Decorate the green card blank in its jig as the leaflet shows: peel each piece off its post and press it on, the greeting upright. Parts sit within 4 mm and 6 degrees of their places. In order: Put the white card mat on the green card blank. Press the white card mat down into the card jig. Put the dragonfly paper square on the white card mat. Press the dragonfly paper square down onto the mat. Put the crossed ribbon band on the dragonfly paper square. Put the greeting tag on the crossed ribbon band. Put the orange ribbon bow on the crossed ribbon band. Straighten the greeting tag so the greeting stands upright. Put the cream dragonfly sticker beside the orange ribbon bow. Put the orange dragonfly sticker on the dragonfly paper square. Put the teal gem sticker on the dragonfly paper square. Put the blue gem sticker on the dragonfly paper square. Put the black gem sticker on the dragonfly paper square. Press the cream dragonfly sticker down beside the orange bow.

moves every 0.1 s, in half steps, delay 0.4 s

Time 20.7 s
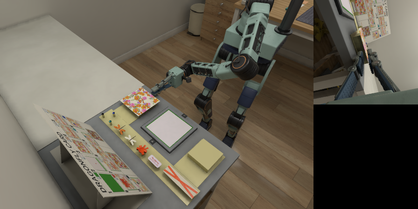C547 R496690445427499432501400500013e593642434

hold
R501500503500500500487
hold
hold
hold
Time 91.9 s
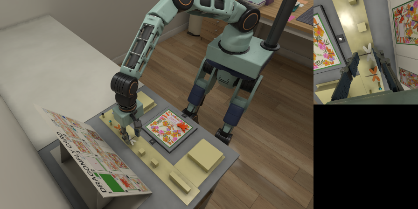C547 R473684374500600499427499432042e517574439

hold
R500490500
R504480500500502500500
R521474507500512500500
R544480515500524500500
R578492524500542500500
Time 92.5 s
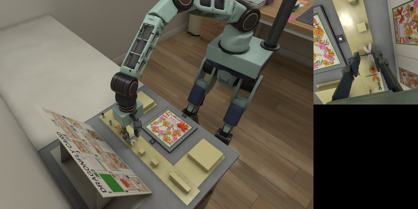C547 R473684374500600499427499432036e517574439

R605504532501556498500e538430509
R621508538501564498500e548426503
R622508539501566498500e557430495
R625510538501566498500e564438487
R623510537501566498500e567446481
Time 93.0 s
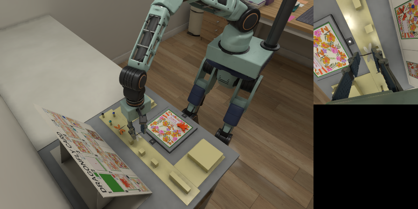C547 R486680377499600499413499451036e524560442

R603508533501556498500e558458481
R580506525501544498500e545472484
R555512516501530498500
R534514509501518498500
R513510505
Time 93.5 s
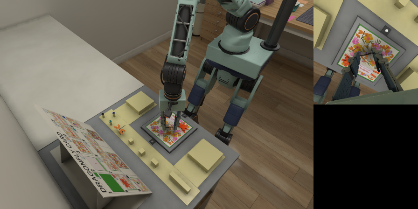C547 R519683387499600499400499509036e541543438

R502504501501502498500
R500500500
hold
R500500500
R500506500
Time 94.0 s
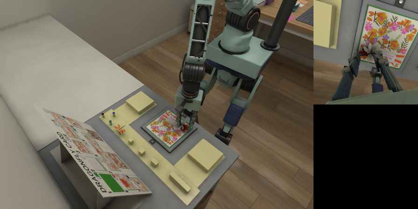C547 R529685390499600499404499529036e545541436

R502510501
R502510501
R502506501
hold
R500502500500500500504
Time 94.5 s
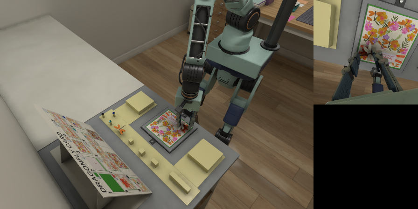C547 R529686390500600499404500529036e545542435

hold
R500500500
R500492500
R497488501
R489492503
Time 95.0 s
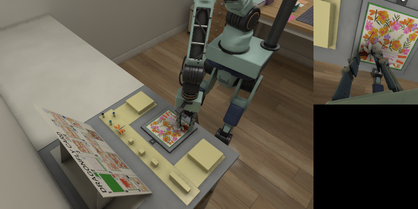C547 R530687390500600499404500529040e545542435

R482498504
R486502504
hold
hold
R500500500500498500460
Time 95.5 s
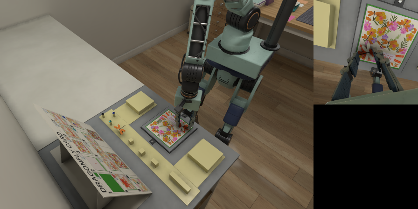C547 R528685391499600499404500529040e545541436

hold
hold
hold
hold
hold
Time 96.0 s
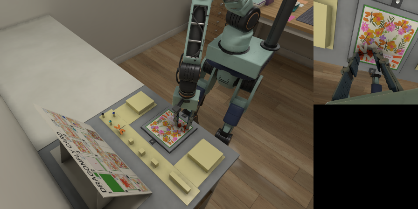C547 R527686391500600499404500528034e544542437

hold
R500510500
R500520500
R500516500
R500506500
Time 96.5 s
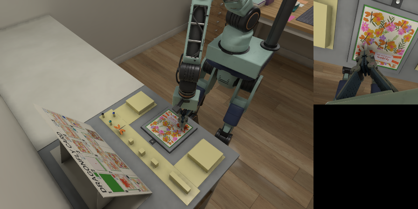C547 R527686391500600499404500528000e544542437

hold
hold
R500494500
R494482499500500500540
R465468497500490500540
R432464495500476500540
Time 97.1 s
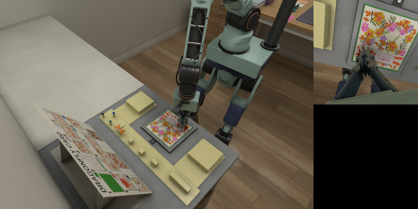C547 R527687391500600499404500528000e543543435

R403478495501462498540
R388494492501450498533
R378498491500444500500
R381498493499444502500
R377498493499442502500
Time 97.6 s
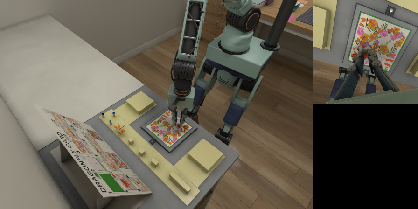C547 R517681391500600499401500516026e538544442

R379500492499444502500
R382500491499444502500
R391498491499448502500
R412498494498458504500
R437500495498470504500
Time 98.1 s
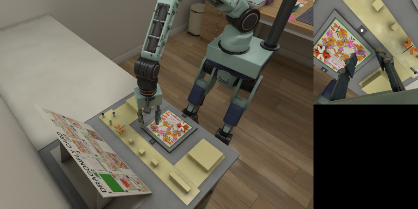C547 R488680389500600500405500470052e524556448

R468500496499484502500
hold
hold
hold
R498508499
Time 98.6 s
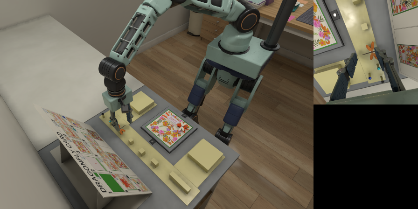C547 R461680388500600499426500432052e513574448

R499518497
R501518498
R500514500
R500510500
R500508500
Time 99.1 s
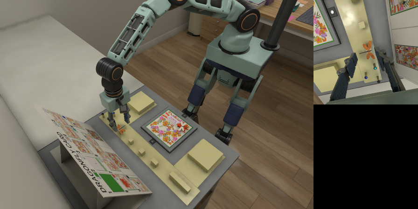C547 R460681388500600499427499432052e513575447

hold
hold
R500500500500500500492
hold
hold
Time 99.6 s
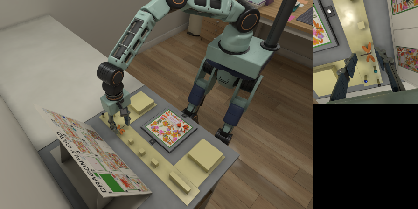C547 R460684387500600499427499432052e513577447

hold
R500500500500500500494
hold
hold
hold
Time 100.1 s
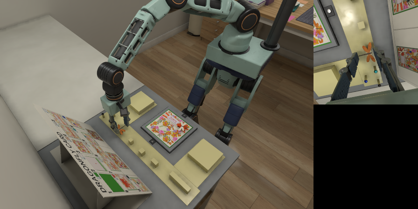C547 R460684387500600499427499432044e513577447

hold
hold
R500490500
R503480499
R516476500500504500500
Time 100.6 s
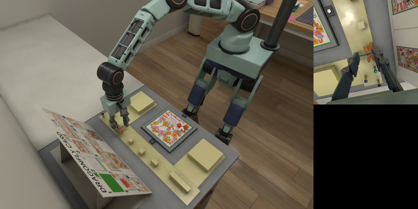C547 R460684387500600499427499432038e513577447

R537480499500510500500
R566490499500516500500e517452511
R594502498500522500500e524446506
R608508497500528500500
R615510498501530498500
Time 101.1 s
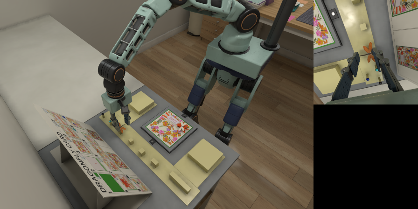C547 R464680387500600499425499434038e515571448

R615510498501530498500
R610510498501528498500
R595510497501524498500
R568514500501518498500
R540520501
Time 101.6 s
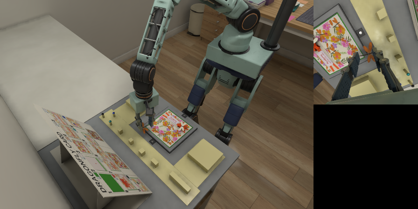C547 R493682386499600499411499455038e524556447

R518524501499504497500
R505516498
hold
hold
hold
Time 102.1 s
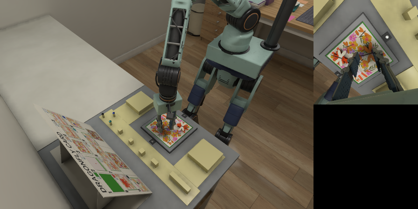C547 R509686386500600499405499468038e530551441

R500506500
R502510501
R502508501
R502506501
hold
R500502500500500500504
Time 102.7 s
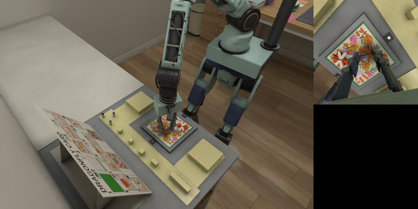C547 R509688386500600499405500468038e530552441

hold
R500500500
R500492500
R498486499
R490492497
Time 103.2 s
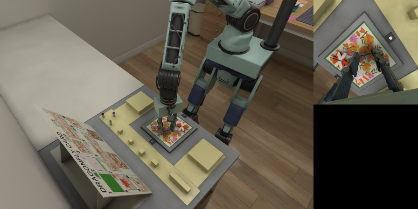C547 R510689386500600499405500468041e530553441

R483500493
R487502495
hold
R498500499
R498500499500498500460
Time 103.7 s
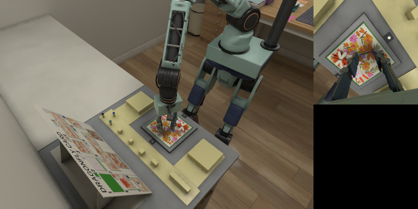C547 R509687386500600499405500468043e530552441

R500500500500498500460
R500500500500500500460
R500500500500500500464
hold
hold
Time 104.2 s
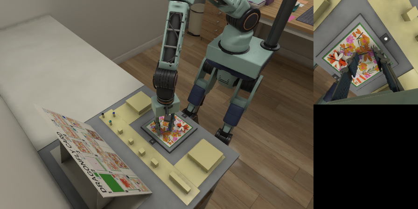C547 R507687385500600499405500468040e529553441

R500502500
R500512500
R500520500
R500514500
hold
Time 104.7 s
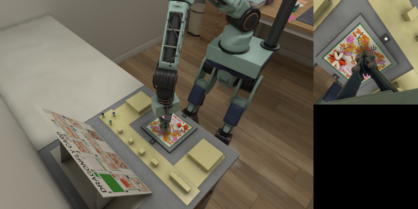C547 R507687385500600499405500468000e529553441

hold
R500494500
R495480502500500500518
R472460505500498500500
R447452510500494500500
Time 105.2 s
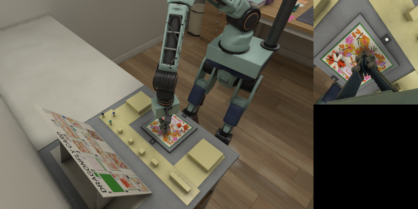C547 R507689385500600499405500467000e528555440

R417466514500486500500
R397488517500478500500e457536534
R388498519500476500500e452550531
R388500522500476500500e457552525
R388498522501476503500e461554518
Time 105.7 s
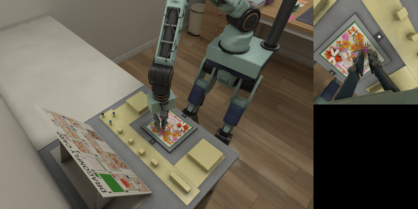C547 R501682386500600499406500465020e528552445

R388500519501476503500e465558511
R393500517499478502500
R399500518499478502500
R419498515499482502500
R442498507499488502500
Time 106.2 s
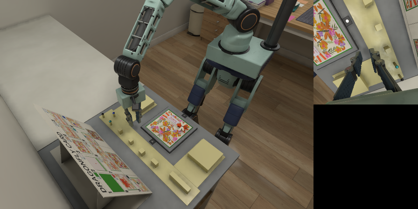C547 R472680392500600500416500446024e517565452

R469500503501494503500
R490500501501498503500
R498500499
hold
R500502500
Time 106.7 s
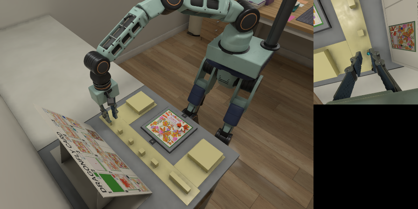C547 R447680397501600499427500432024e510582451

R500512500
R499522502
R500524500
R500518500
R500512500
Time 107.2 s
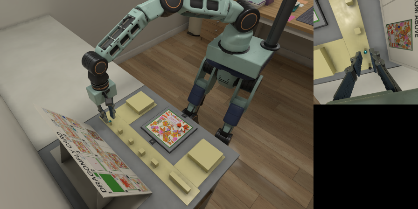C547 R446680397500600500427500431024e510582451

R500510500
hold
hold
R500500500500500500494
hold
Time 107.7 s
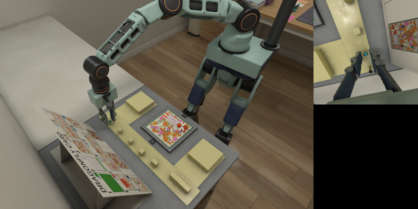C547 R446685397500600500427499431024e509584450

hold
hold
R500500500500500500491
hold
hold
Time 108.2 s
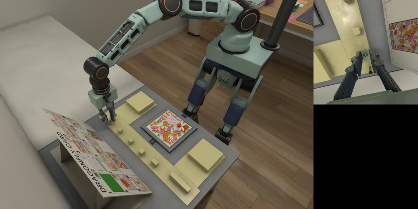C547 R446686397500600500427499431018e509585450

hold
hold
R500500500500500500497
hold
hold
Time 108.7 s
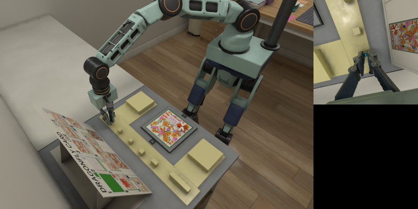C547 R446686397500600500427499431011e509585450

R500490500
R503480499
R516474500
R538478498
R568488496
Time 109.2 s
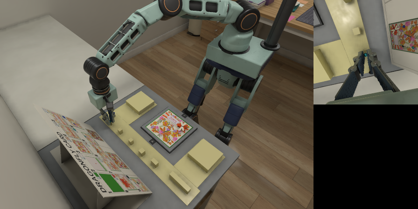C547 R446685397500600500427500431010e509584450

R594500494
R611506492
R617506490e528442506
R616506492e529450502
R613508493
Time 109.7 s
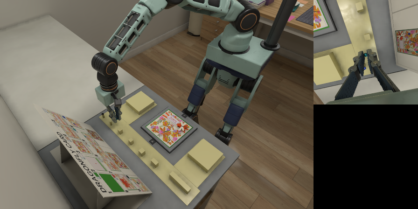C547 R460681396499600499427499431010e513571454

R597510493
R569514494
R539522499
R517526498
R504516500
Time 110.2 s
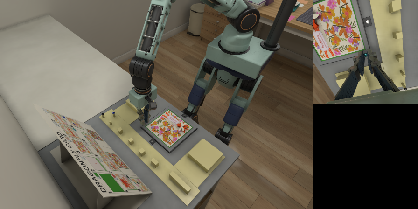C547 R488683393499600499427499431010e520558454

hold
R500500500
hold
hold
hold
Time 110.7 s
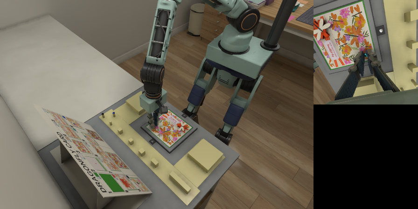C547 R496688393500600500427499431010e522557450

R500504500
R500510500
R500512500501500498500
R500508500501500498503
R500504500
hold
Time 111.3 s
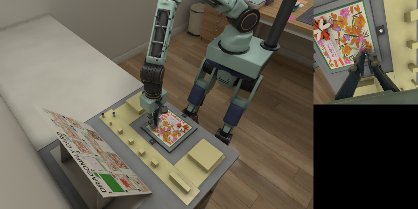C547 R496688393500600499427499431010e522558450

hold
hold
R500494500
R500486500
hold
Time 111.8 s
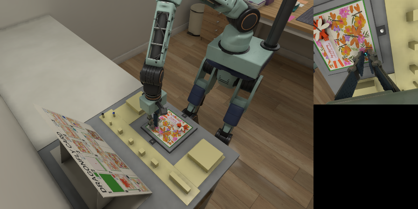C547 R496689393501600500427500431013e521558450

hold
hold
R498500499500500500487
hold
hold
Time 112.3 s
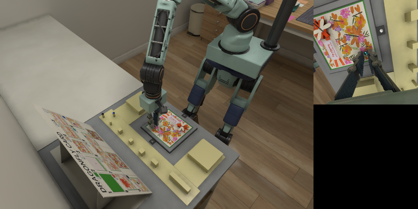C547 R496688393501600500427500431013e522557451

hold
R500506500
R501514498
R501516498
hold
R500508500
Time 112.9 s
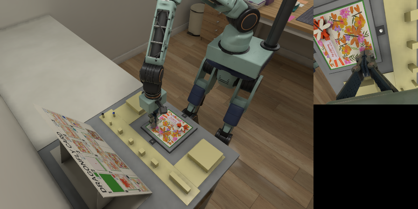C547 R495688392501600500427500431000e522557450

hold
hold
R500496500
R495482502500502500518
R469462511500516500500
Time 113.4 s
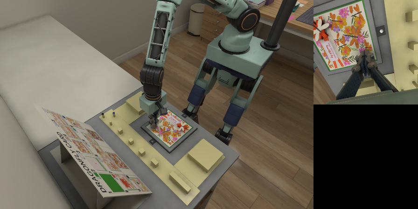C547 R495689392500600500427500431000e521558450

R438452521500536500500
R413466530500558500500
R402488534500574500500
R398498534500584500500
R395498534500586500500e476536503
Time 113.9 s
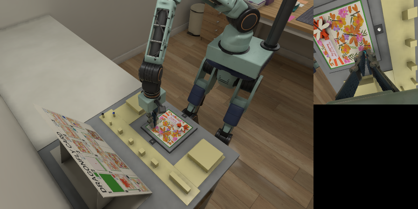C547 R491684394500600500422500438018e522556453

R398498534499582502500e475540500
R402500534501578503500e480540496
R420498527501566503500
R442498519501548503500
R469498511499524502500
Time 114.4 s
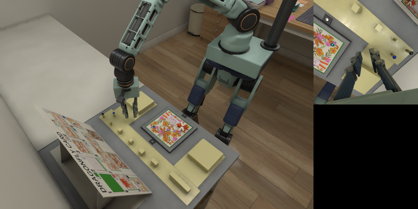C547 R464680403501600499400501505024e517564454

R489500503500508500500
R498500499
hold
R500502500
R500512500
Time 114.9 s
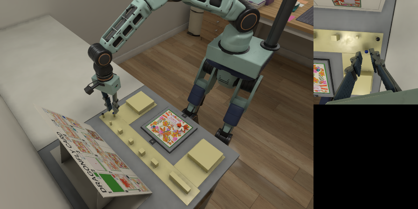C547 R449680409500600499412501548024e513571453

R500524500
R500524500
R500518500502502501500
R500512500
R501510498
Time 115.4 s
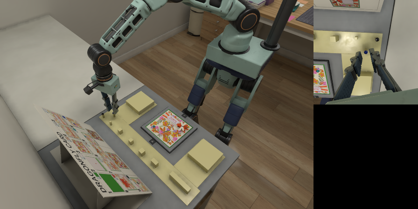C547 R449682409500600500412500548024e513572452

hold
hold
R500500500500500500494
hold
hold
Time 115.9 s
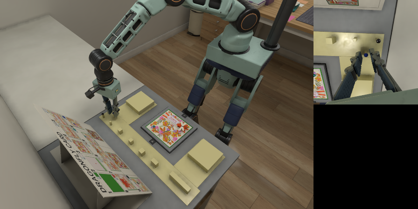C547 R449686409500600501413500549024e513574451

hold
R499500502500500500491
hold
hold
hold
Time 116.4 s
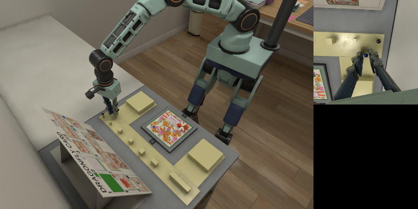C547 R449686409500600501413500549018e513574451

hold
R500500500500500500497
hold
hold
R500490500
R504480497
